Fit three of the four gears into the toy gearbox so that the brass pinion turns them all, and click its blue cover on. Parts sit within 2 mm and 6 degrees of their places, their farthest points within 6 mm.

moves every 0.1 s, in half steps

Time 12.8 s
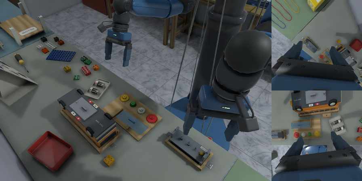C547 R472640423483590461422512561094e550605485 L538614318487599490401489512094e593587380

hold
B500501495
B502504484
B504508468
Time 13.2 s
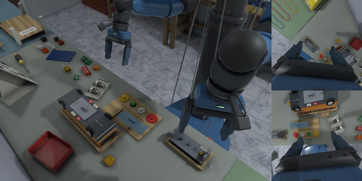C547 R471640426481590461424512564094e550605485 L534614319487599490402489516094e592587380

B505511454
B506513443
B507515436
B507516432
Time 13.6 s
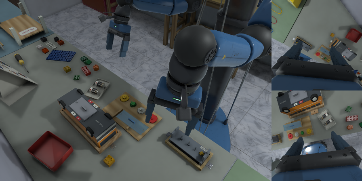C547 R469640443475590465436512576094e557605486 L512614326485599493406489533094e580587376

B507516433
B507515438
B506513447
B504509459
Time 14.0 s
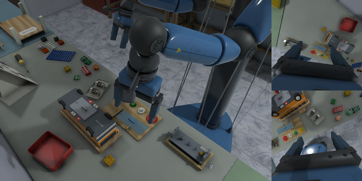C547 R471640458469590470450512586094e566605487 L493614336485599495413489548094e567587374

B503506473
B501502488
hold
hold
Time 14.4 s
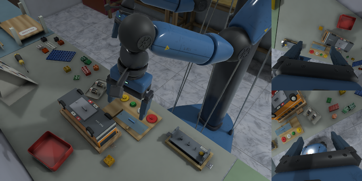C547 R471640463468590471454512588094e568605487 L488614340484599496416489552094e564587374

hold
hold
hold
L502520516496506503490
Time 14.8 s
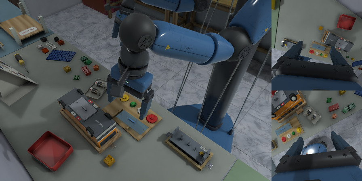C547 R471640463468590471454512588094e568605487 L488614340484599496416489552094e564587374

L506544538493514505474
L509562555491520506500
L508572566489522508460
L509578569487524510470
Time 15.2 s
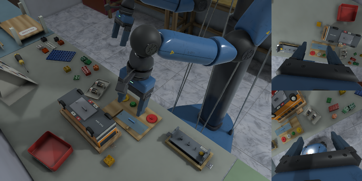C547 R471640463468590471454512588094e568605487 L489627351479597492424489564067e573594382

L511578567487524510473
L511578567489524508500
L509578567489524510496
L509578567487524510500
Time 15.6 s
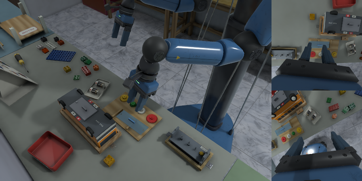C547 R471640463468590471454512588094e568605487 L492647368469594487440491580036e586601391

L509578569487524508500
L509578569489524508500
L509578569489526510500
L508576566487526510500
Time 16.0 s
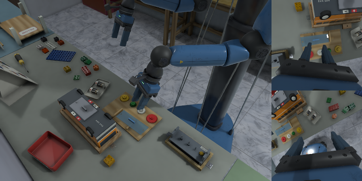C547 R471640463468590471454512588094e568605487 L494664383460591485457496590036e595604397

L510572561487526510500
L508564549491520507500
L506558538495512505500
L503550522
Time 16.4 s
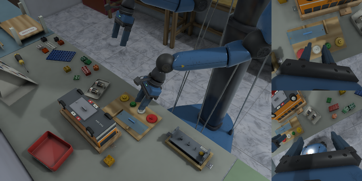C547 R471640463468590471454512588094e568605487 L495678393454588485469500595036e599605399

L502540510
L499522504
hold
hold
hold
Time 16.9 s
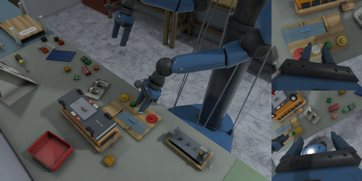C547 R471640463468590471454512588094e568605487 L495683394454588485469500595036e597605399

hold
hold
hold
L500508500500500500497
L502518500
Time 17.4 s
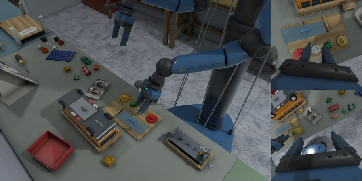C547 R471640463468590471454512588094e568605487 L495684394454588485469500595036e597605399

L502520502
L500516502
L500510500
L500502500500500500497
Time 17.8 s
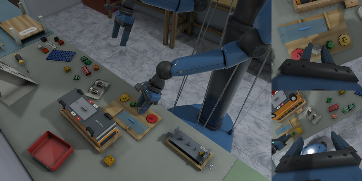C547 R471640463468590471454512588094e568605487 L495687394454588485469500595030e596604399

hold
L500500500500500500470
hold
hold
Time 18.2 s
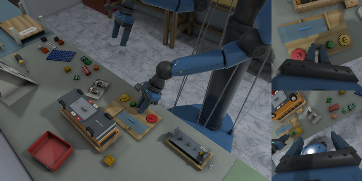C547 R471640463468590471454512588094e568605487 L495687394454588485469500595016e596604399

hold
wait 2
L503474495
L510450488500498500500
L530444469500490500500
